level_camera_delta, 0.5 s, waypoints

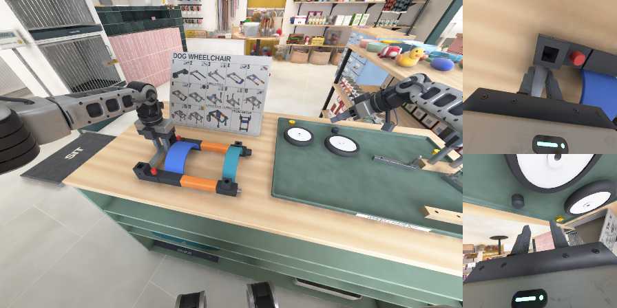R 416 321 546, -38 74 55, -82 0 -57, 39. L -252 392 442, 0 100 0, 98 0 -21, 23. Base. Head -7 43. Camera 408, 0 69 73, 100 0 0

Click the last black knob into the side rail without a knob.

R534499514501509500500 L500500500500500500477 B500500500
